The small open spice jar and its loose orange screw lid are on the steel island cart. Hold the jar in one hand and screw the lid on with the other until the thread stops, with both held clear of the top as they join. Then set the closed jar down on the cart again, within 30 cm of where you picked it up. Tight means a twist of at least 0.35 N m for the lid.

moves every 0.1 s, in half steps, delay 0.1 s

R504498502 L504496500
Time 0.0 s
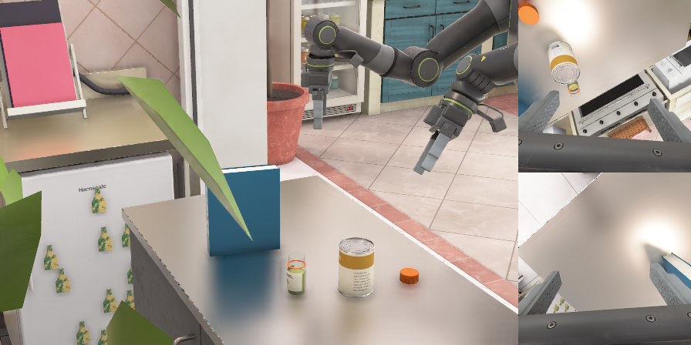C521 R536659752500600500486500401110e600631777 L578652644449580468495461408110e644575608

Le498502501 E490498
E465493
E431486
L503498501 E403480
Le500502500 E390477
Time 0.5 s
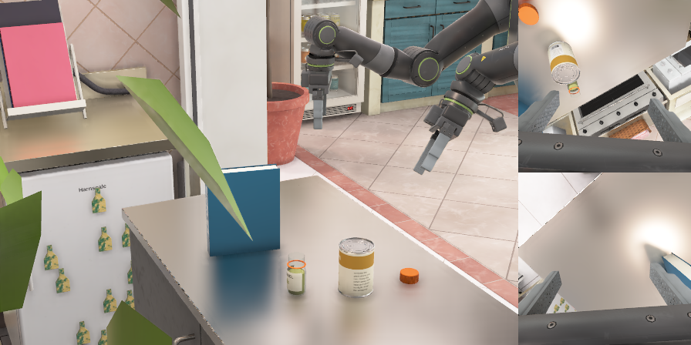C521 R536659752500600500486500401110e600631777 L578652643449580468495461408110e644575608

E397478
E422484
hold
hold
hold
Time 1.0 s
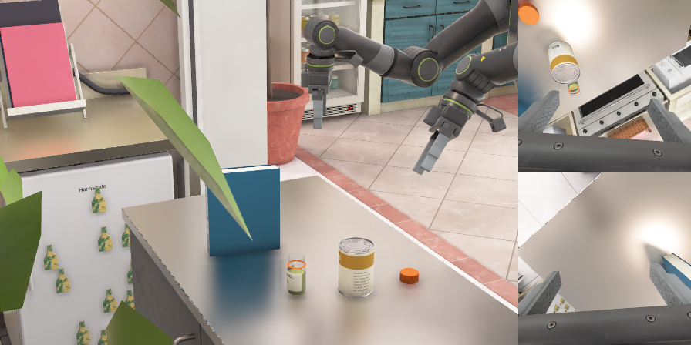C521 R536659752500600500486500401110e600631777 L578652644449580468495461408110e644575608

hold
hold
hold
hold
L497492503506492507478
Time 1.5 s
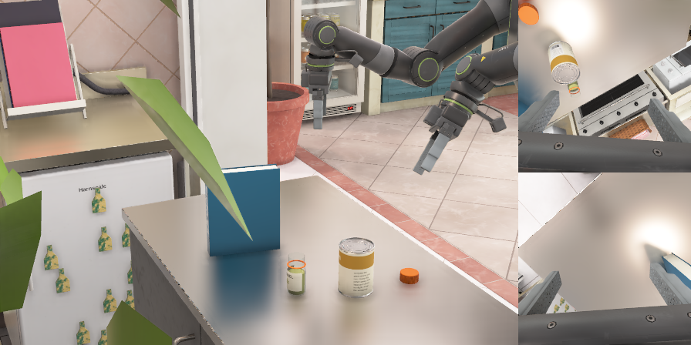C521 R536659752500600500486500401110e600631777 L578652644449580468495461408110e644575608

L485488504512484516500
L476486505520478524500
L470482504526472529500
L462480507535464535500
L457480509543458541500
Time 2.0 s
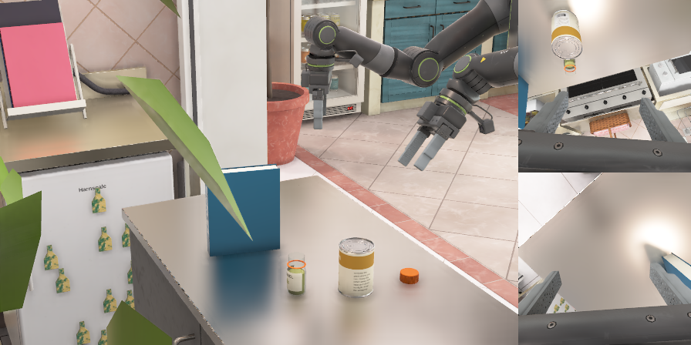C521 R536659752500600500486500401110e600631777 L573649644442576471516475404088e646580607

L456482507549454543500
L456482505550454540500
L458484506551456538500
L462488507554456537500
L462492507554456535500
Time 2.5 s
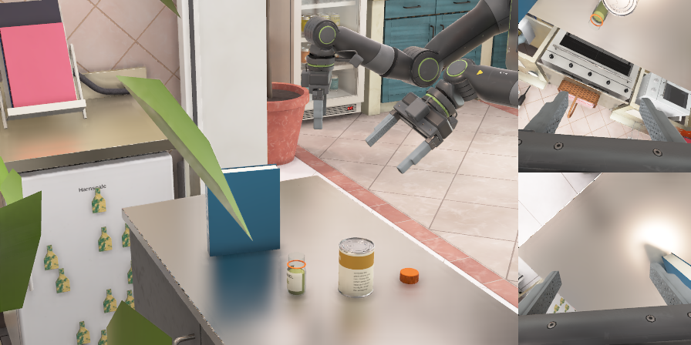C521 R536659752500600500486500401110e600631777 L559645646426562474556536425088e649605606

L463494505554456535500
L464498506557456534500
L467502505558456532500
L467504505557456530500
L467508505558456528500
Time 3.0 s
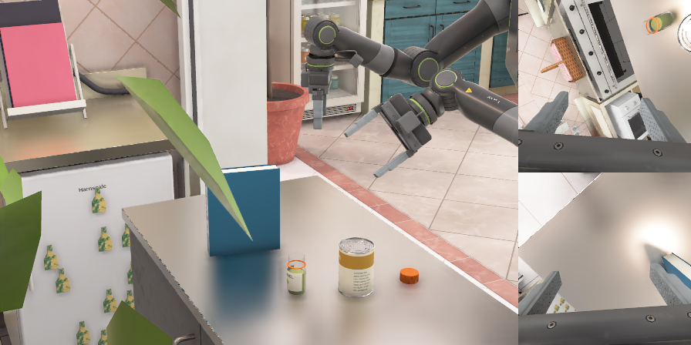C521 R536659752500600500486500401110e600631777 L548645647419552472558580484088e646630615

L469512506558456528500
L469516506558456528500
L471520507559454526500
L471524507559452524500
L473530508558452523500
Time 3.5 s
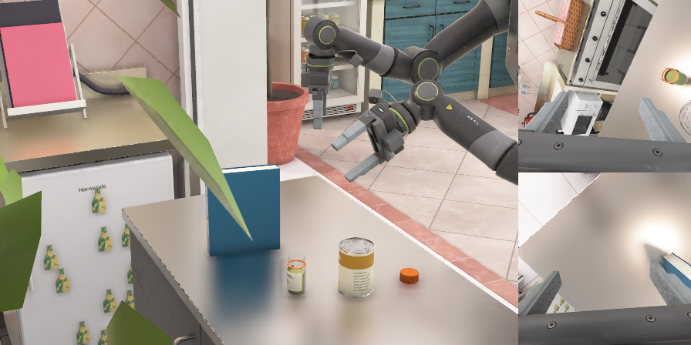C521 R536659752500600500486500401110e600631777 L538650648420550465528581551088e639650630

L472534509556452522500
L474538510554450522500
L473542512554446522500
L474548515553444519500
L474554515551442518500
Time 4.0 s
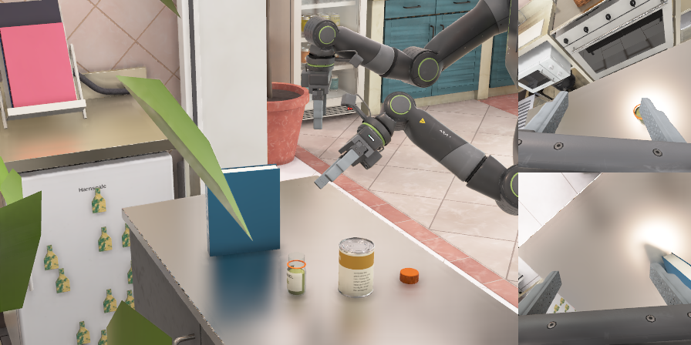C521 R536659752500600500486500401110e600631777 L530661651429555455479544587088e630663649

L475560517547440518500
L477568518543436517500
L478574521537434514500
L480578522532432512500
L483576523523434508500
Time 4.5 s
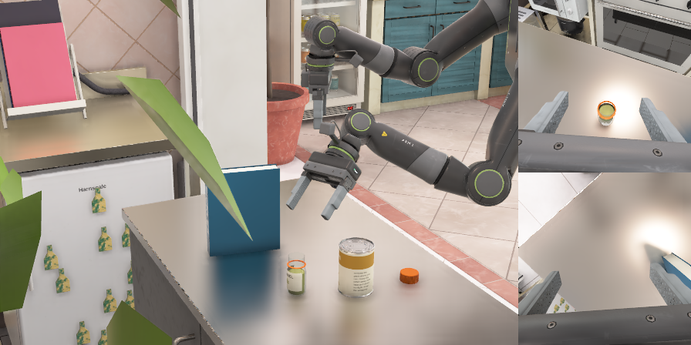C521 R536659752500600500486500401110e600631777 L522680655451566443426503567088e618667669

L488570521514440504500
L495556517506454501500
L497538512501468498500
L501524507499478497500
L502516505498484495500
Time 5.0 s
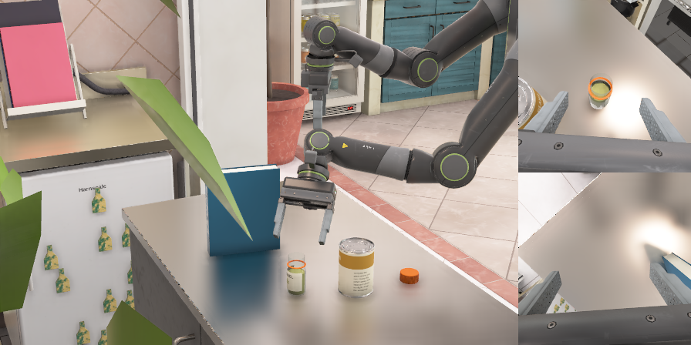C521 R535659752500600500486500401110e600631777 L519696660477571433405497530088e604662684

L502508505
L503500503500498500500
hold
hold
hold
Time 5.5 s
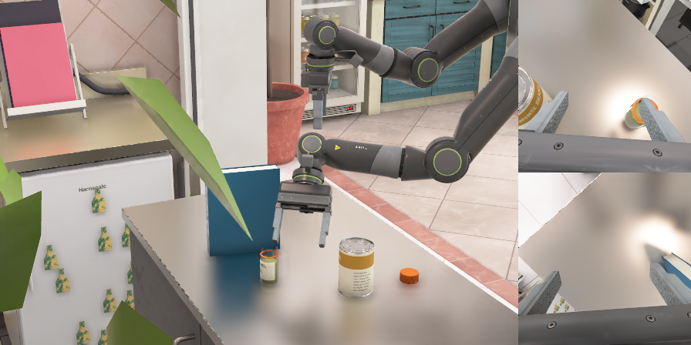C521 R536659752500600500486500401110e600631777 L519698660484571431403500522088e601660686

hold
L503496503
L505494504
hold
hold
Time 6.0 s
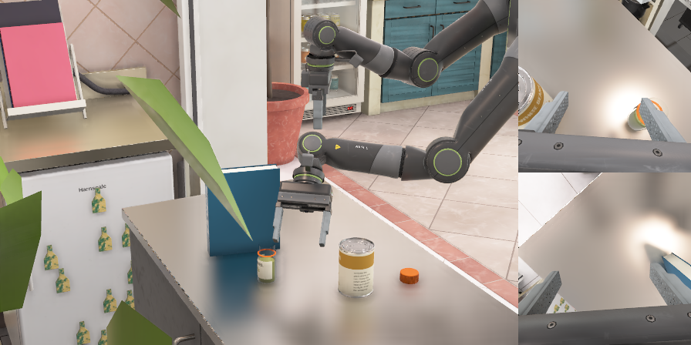C521 R535659752500600500486500401110e600631777 L519698660484571431403500523088e601660686

hold
L499494506500510500500
L496490514500522500500
L492488523500536500500
L486488527498548499500
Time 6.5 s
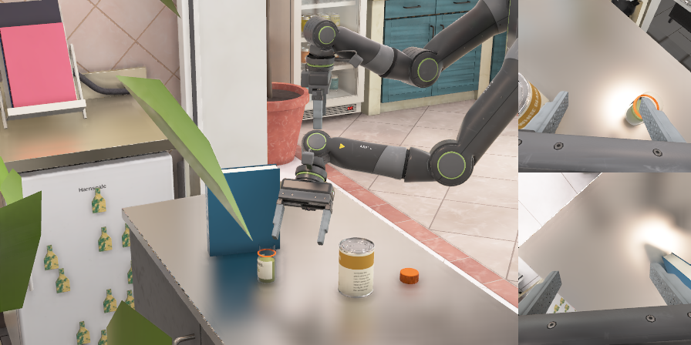C521 R535659752500600500486500401110e600631777 L518697662476571434406500534088e603662686

L483494529498560499500
L479502528500564500500
L482506521499558502500
L486510516499546502500
L491510511500532500500
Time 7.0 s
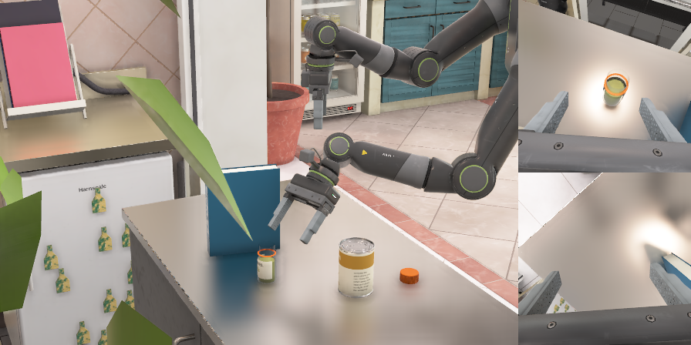C521 R536659752500600500486500401110e600631777 L513697669445570455436500577088e614668681

L494504508500520500500
L500500504500510500500
hold
hold
L495508498500500500480
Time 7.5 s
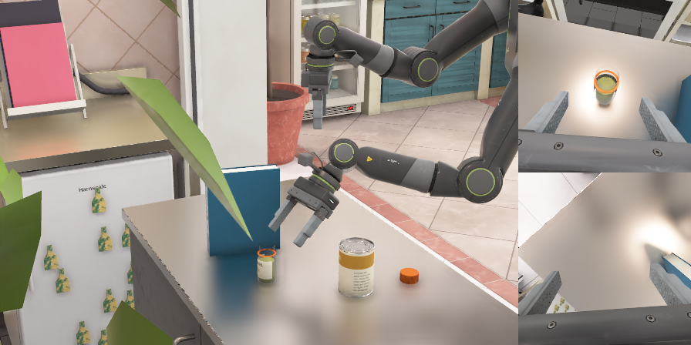C521 R535659752500600500486500401110e600631777 L512698670440570462447500585088e617669678

L486518492
L482524487
L478528486
L475528487
L475526487
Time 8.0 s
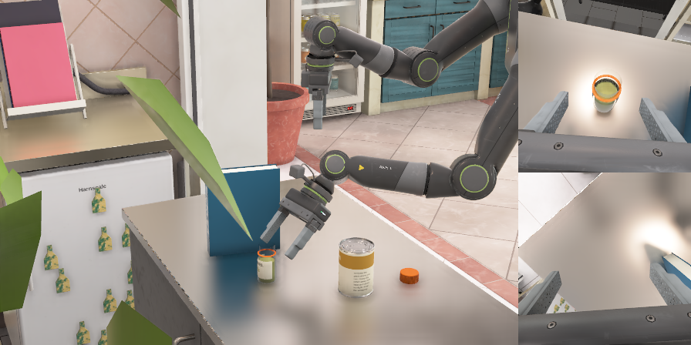C521 R535659752500600500486500401110e600631777 L506705667440571462447500585088e613667678

L480524487
L482522487
L486516492
L493510497500500500460
L498502499500500500460
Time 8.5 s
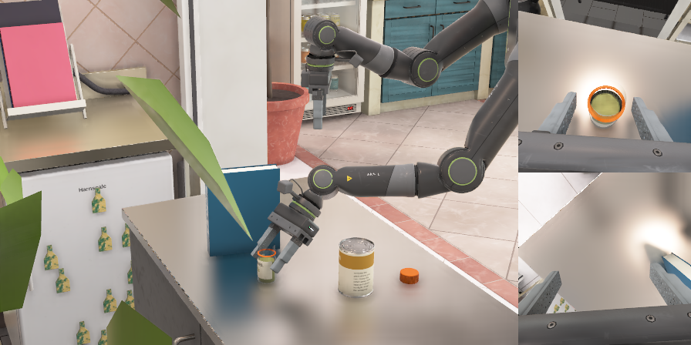C521 R535659752500600500486500401110e600631777 L501711664440571462447500585068e607663678

L502494501500500500460
L504492502500500500461
hold
hold
hold
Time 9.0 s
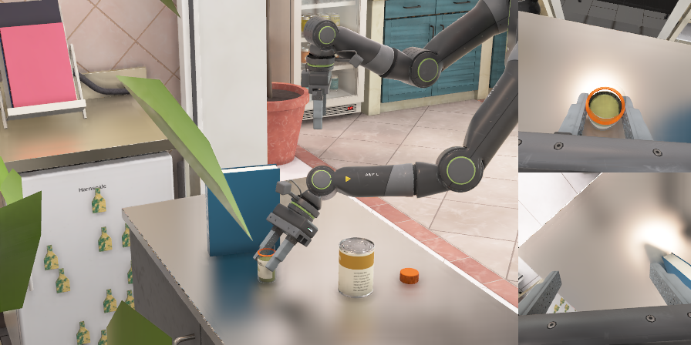C521 R535659752500600500486500401110e600631777 L500712663440571462447500585039e606663678

hold
hold
hold
hold
R504502500491502505468 L507482505
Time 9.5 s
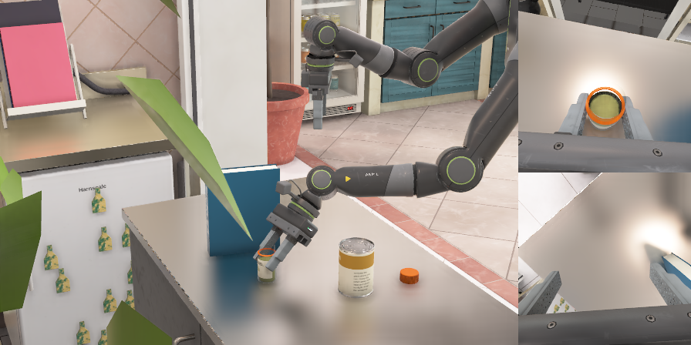C521 R536659752500600500486500401110e600631777 L500712663440571462447500585039e606663678

R503508497482506507500 L512468512499502502500
R507518494470512509500 L524460524499506502500
R508526492458516510500 L538458539500510500500
R509536489447522507500 L552468551500518500500
R511544485439526499500 L563478561500524500500
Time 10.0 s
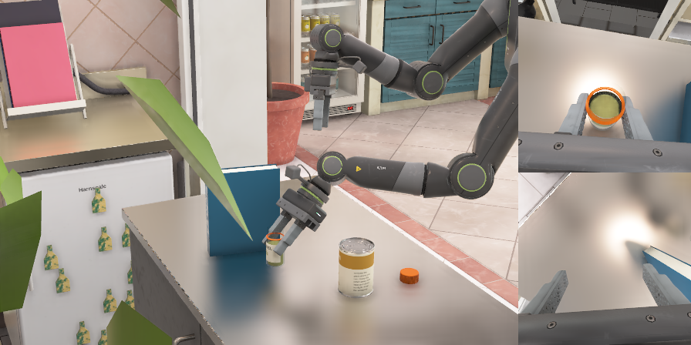C521 R536664750492596474477472407085e604640780 L506704669438571466452500588039e612666678

R513548486439530490500 L569486568500528500500
R515546487440530482500 L568488574500532500500
R515546487441530474500 L566490579500534500500
R514544489445532467500 L563490585500536500500
R512540492448532464500 L559490589500536500500
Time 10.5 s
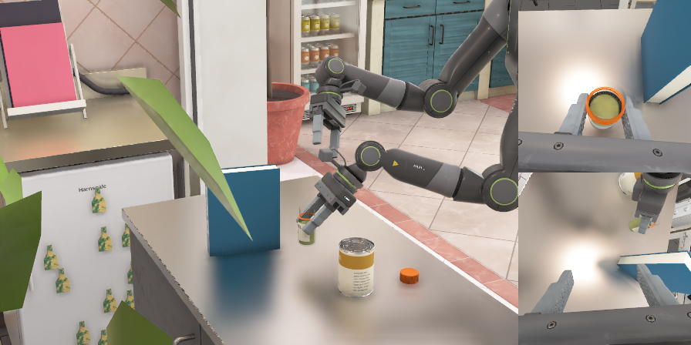C521 R539677746490569429446436445078e615656792 L524700689431571485479500598039e631675682

R511538494452532461500 L553488593500538500500
R511536494452532459500 L542486597500540500500
R510534493455530458500 L534486600500542500500
R509532495456530456500 L524486605500542500500
R506530496456532456500 L516488601500542500500
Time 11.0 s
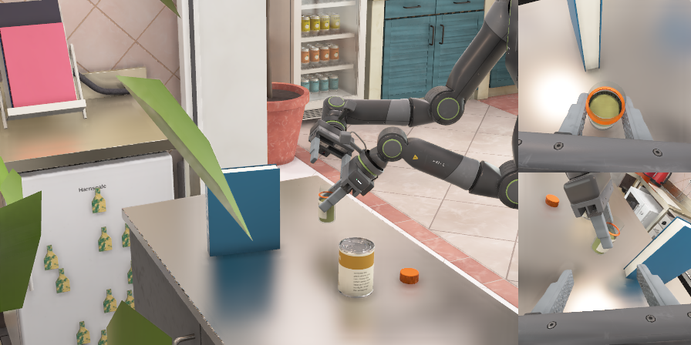C521 R541687744487539409416447489078e622663799 L535697712430571509512500599039e643679695

R505530498458532457500 L507488588500536500500
R505526498463530460500 L501490572500530500500
R504520500470524465500 L499492552500520500500
R504516500475518473500 L499494532502512501500
R504512500482514481500 L500494515502506501500
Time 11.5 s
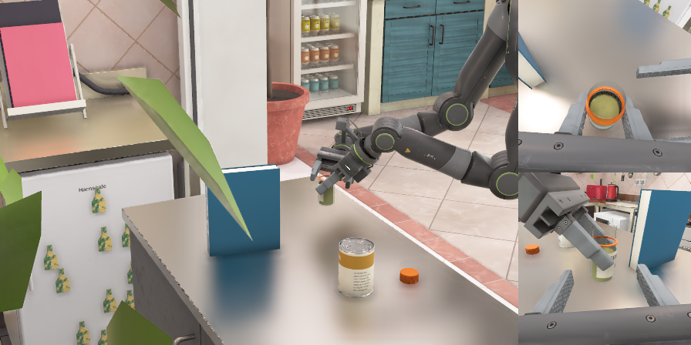C521 R541695743469511405405490529078e628667800 L536695734436571530542500591039e641677706

R504508500489510486500
hold
hold
hold
hold
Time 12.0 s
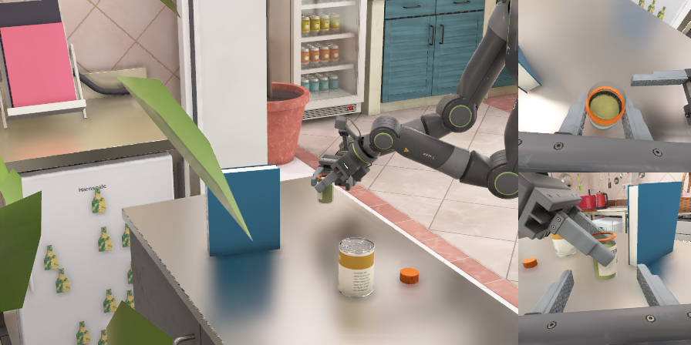C521 R542697743465507407407500536078e630668799 L536695735436571531544500590039e640677707

hold
R504496500 L503500499
R506494501 L503502499
hold
hold
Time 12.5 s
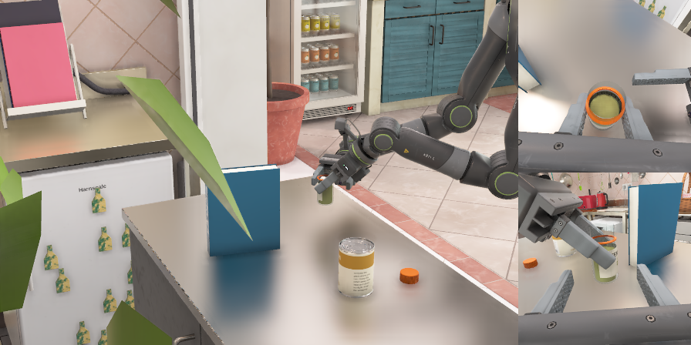C521 R542696743465507407406500535078e631668799 L536695735436571531544500590039e640677706

R503498499
hold
R501498494500500500486
R496500479
R489502465
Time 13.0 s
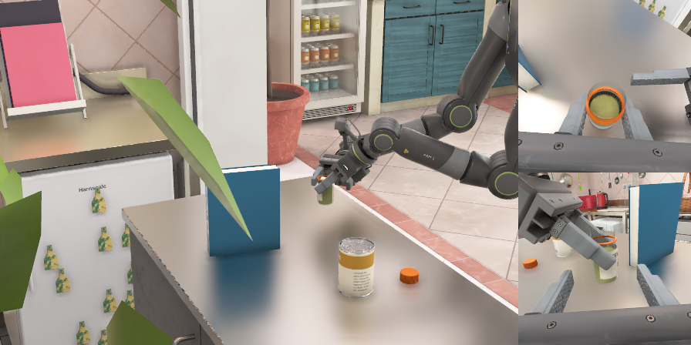C521 R542696742465507407406500535078e631668799 L536696735436571531544500590039e640677706

R485502454
R485504454
R488502462
R492500473500500500460 L502496501
R498498486500500500460
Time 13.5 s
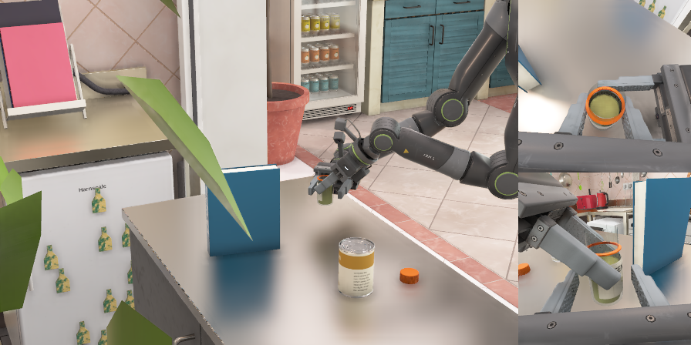C521 R537698731465507407406500535057e623663794 L536696735436571531544500590039e640677706

R502498495500500500460
R504496500500500500490
R504496500500500500490
R504496500500500500490
hold
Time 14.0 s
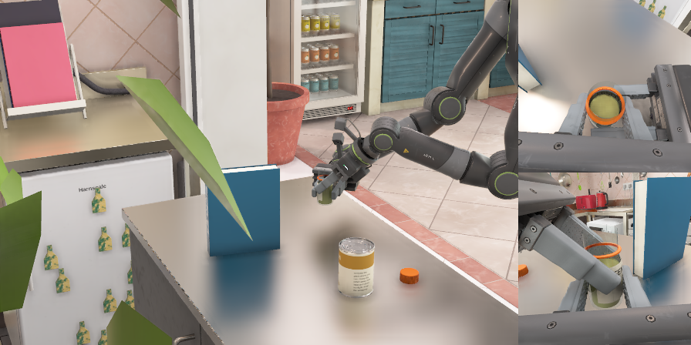C521 R537698730465507407407500535038e621661793 L536695735436571531544500590039e640677706

hold
hold
hold
hold
L502498501500500500528
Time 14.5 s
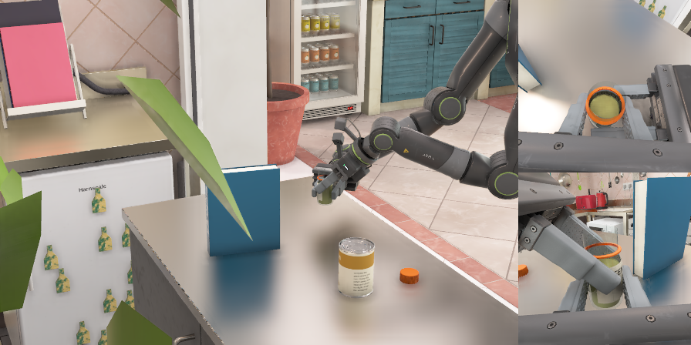C521 R537698730465507407407500536038e621661793 L536695735437571531544500590039e640677706

hold
hold
hold
hold
L504500502
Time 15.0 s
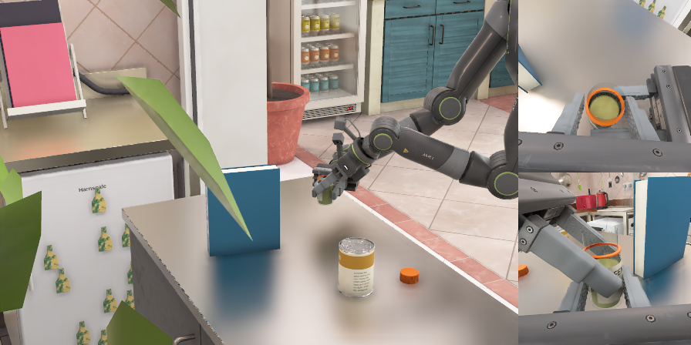C521 R537698730465507407406500535038e621661793 L536695735437571531544500590056e640677706

hold
hold
L507494499
L516482494
L530468487
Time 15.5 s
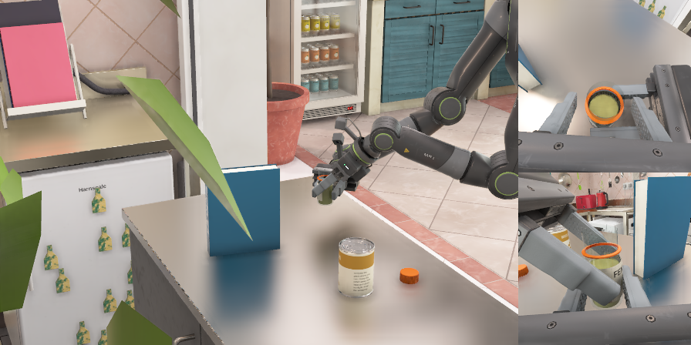C521 R537698730465507407406500535038e621661793 L536695735437571531544500590067e641677706

L545452478
L557458460501496494500
L561484431503488484500
R499498502500504500500 L559510406505478474500
R490504509500508500500 L557532392504472467500
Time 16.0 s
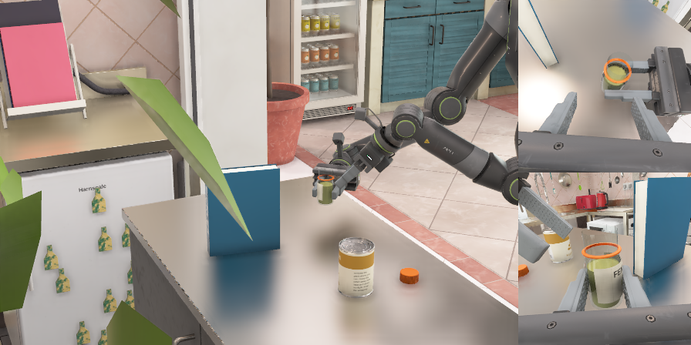C521 R537698730464507407407500536038e621661793 L550687723441575528538495592067e647679700

R479506517500516500500 L555544386502468461500
R467508529502526501500 L555544386499466458500
R459510539502534501500 L556544389497462457500
R453510547501540498500 L558542390494458454500
R455508548501540498500 L559542392492454453500
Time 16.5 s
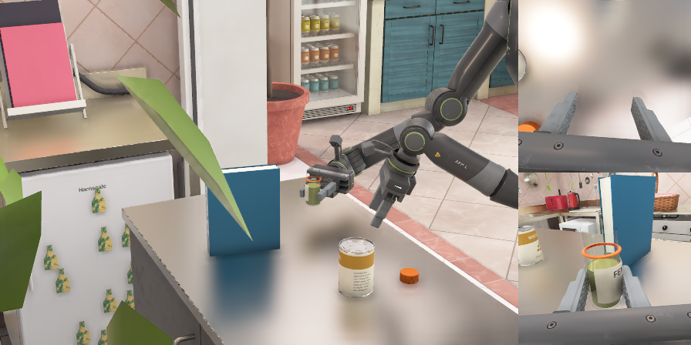C521 R527701736444508417417500556038e622662794 L564699691466593513502487599067e649676669

R461504539500534500500 L553538399492454455500
R470500528500526500500 L548534412493460462500
R480498520500516500500 L541528428494470473500
R492496514500510500500 L532524447496482485500
L523518468496492494500
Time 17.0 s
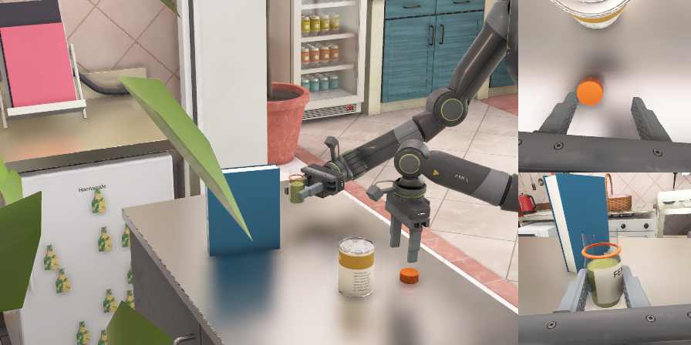C521 R518703745426509433433500574038e622662793 L577709667498600501465499594067e648668649

L514510484
L507502494500500500500
hold
hold
R504496502
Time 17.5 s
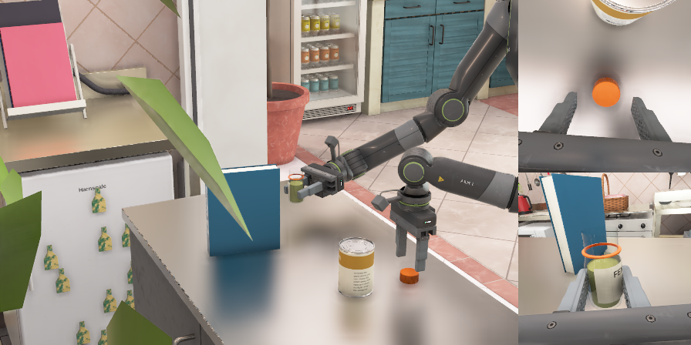C521 R518703745425509434434500575038e623663793 L579711663500600500463500593067e650666646

hold
L503498503
L502498505
hold
hold
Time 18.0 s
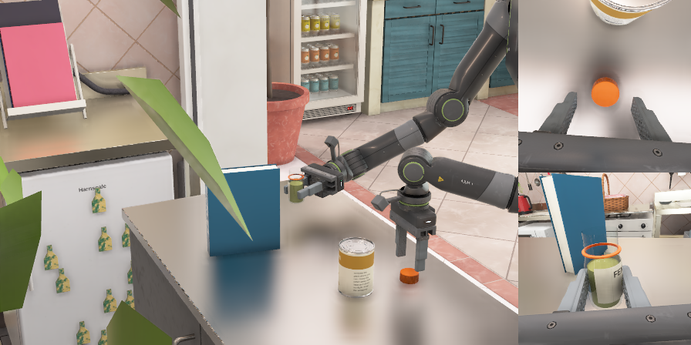C521 R518703745425509434434500575038e623662793 L579711664500600500463500593067e650666646

hold
L502510501500500500495
L504522502
L504530502
L504534502
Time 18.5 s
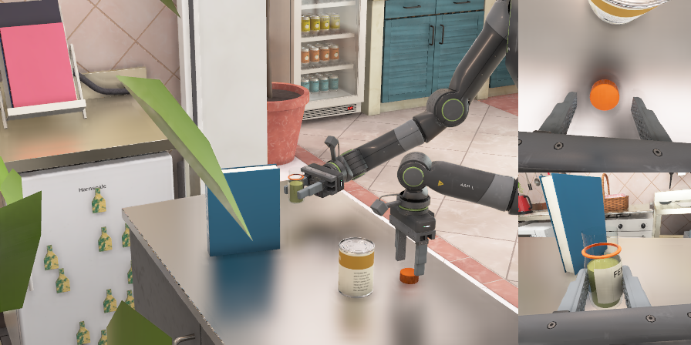C521 R518703745425509434434500575038e623663793 L579715664500600500463500593067e650667648

L504530502
L502522501500500500460
L502508501500500500460
L502496501499500502460
L504494502499500502490
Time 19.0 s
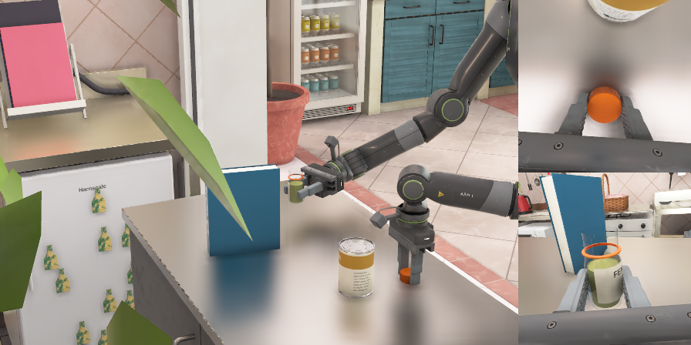C521 R518703745425509434434500575038e623663793 L579721664500600500463500593039e651669651

L504496502500500500490
L501498503500500500490
hold
hold
L504498502
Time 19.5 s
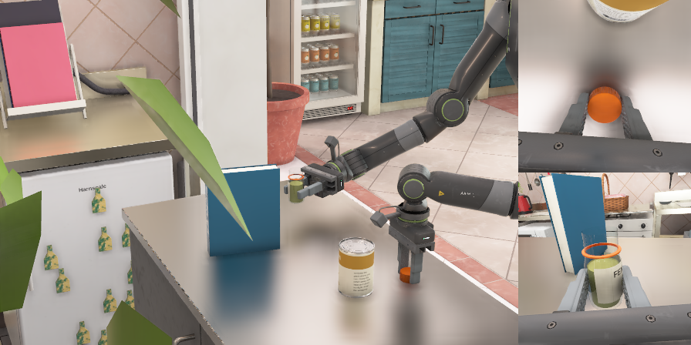C521 R518703745425509434434500575038e623662793 L579721664500600500463500593038e651669651

hold
hold
hold
L500482504
L496466509500498500500
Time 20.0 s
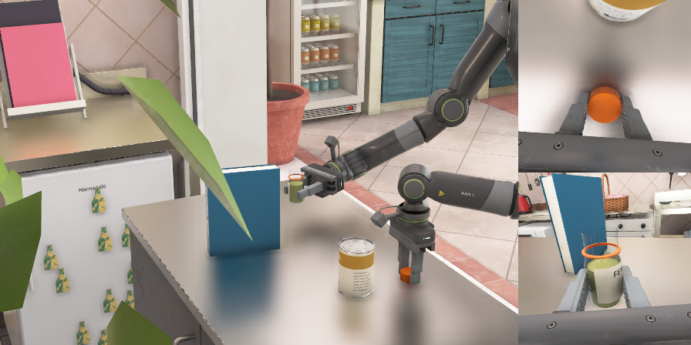C521 R518703745425509434434500575038e623662793 L579721664500600500463500593038e652669651

L486448522501492503500
L477436538504482506500
L460438561506466511500
L445448580511450514500
L435456592516440514500
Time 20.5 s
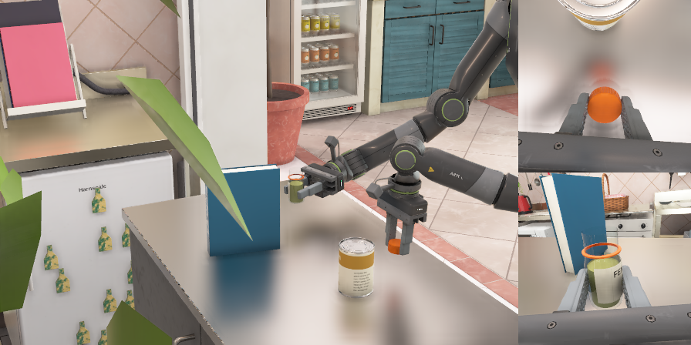C521 R518703745425509434434500575038e623662793 L572706674493600503445494584038e645669653

L434460595518436513500
L436462596520436509500
L436462596522436505500
L436462596522434501500
L436462596521434496500
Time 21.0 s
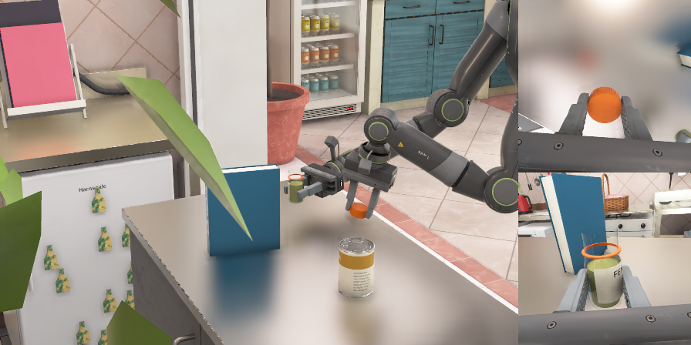C521 R518703745425509434434500575038e623663793 L553696700481597513409478535038e629673674

L435462598519436491500
L437460599516436488500
L437460597513436486500
L438462595507438484500
L442462590499442478500
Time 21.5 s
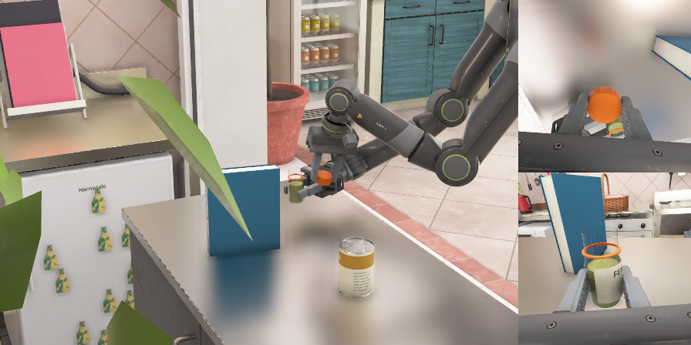C521 R518703745425509434434500575038e623663793 L534686727483597516404488473038e609666698

L448464584492446474500
L460472565486458476500
L473484547485472480500
L484500532490486489500
L488514523497494497500
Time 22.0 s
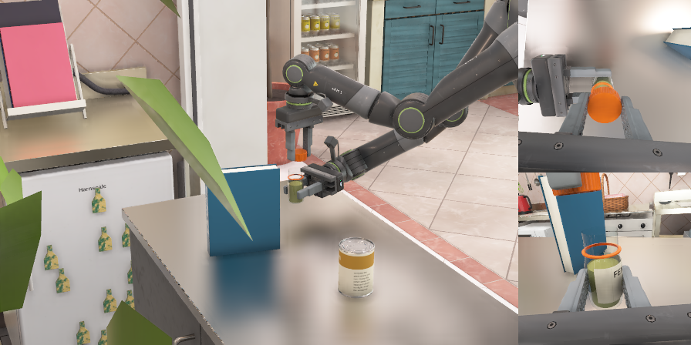C521 R518703745425509434434500575038e623663793 L522679745501600502421502439038e589644716

L497524512500498500500
L501522503
L504514500
hold
hold
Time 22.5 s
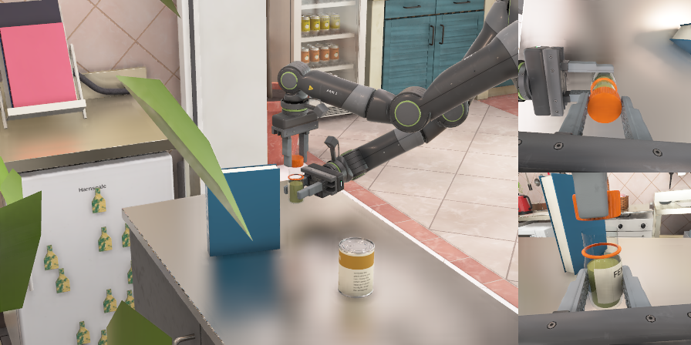C521 R518703745425509434434500575038e623663793 L521684748502600501422502438038e587641718

hold
hold
L503498499
L503498497
hold
